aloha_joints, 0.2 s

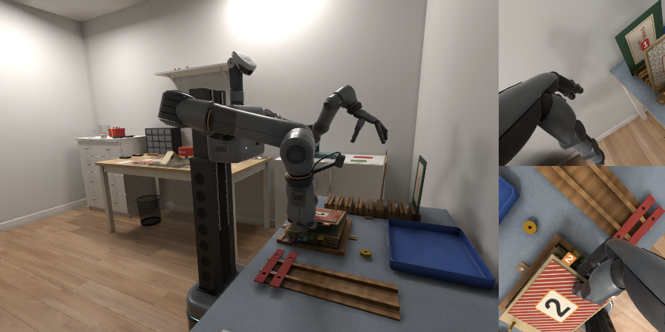R joints 48 98 -59 100 116 -73 98, 499 -407 76, -4 80 -60, 1 -60 -80, 5, tips 16 36 124, 24 57 126, 6 58 125, -14 43 57. L joints 52 50 -30 117 47 -99 54, 598 154 233, 0 0 -100, -100 0 0, 96, tips 17 13 122, 29 -106 123, 6 -107 125, -18 -107 121. Torso joints 577. Base. Camera 655 -1051 348, -46 87 -19, 89 46 -3
[0.905, 0.864, -0.532, 2.035, 0.822, -1.730, 0.942, 1.00, 0.017, 0.013, 0.122, 0.029, -0.106, 0.123, 0.006, -0.107, 0.125, -0.018, -0.107, 0.121, 0.841, 1.707, -1.035, 1.752, 2.016, -1.277, 1.718, 0.06, 0.016, 0.036, 0.124, 0.024, 0.057, 0.126, 0.006, 0.058, 0.125, -0.014, 0.043, 0.057, 0.577, 0.000, 0.000, 0.000]

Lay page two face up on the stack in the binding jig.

[0.906, 0.864, -0.532, 2.034, 0.821, -1.730, 0.942, 1.00, 0.017, 0.013, 0.122, 0.029, -0.106, 0.123, 0.006, -0.107, 0.125, -0.018, -0.107, 0.121, 0.855, 1.719, -1.049, 1.839, 1.849, -1.275, 1.840, 0.22, 0.016, 0.026, 0.123, 0.025, 0.068, 0.124, 0.006, 0.068, 0.124, -0.014, 0.041, 0.063, 0.577, 0.000, 0.000, 0.001]
